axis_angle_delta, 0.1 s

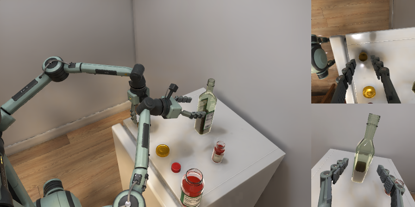R 834 -77 173, 92 -6 -39, -6 -100 0, 87. L 660 90 63, 0 0 -100, 99 12 0, 47. Camera 317 -608 832, 39 64 -66, 85 -52 0

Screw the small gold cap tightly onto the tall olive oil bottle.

right position: 0.5 -0.1 -0.2
left position: 0.0 0.0 -0.7
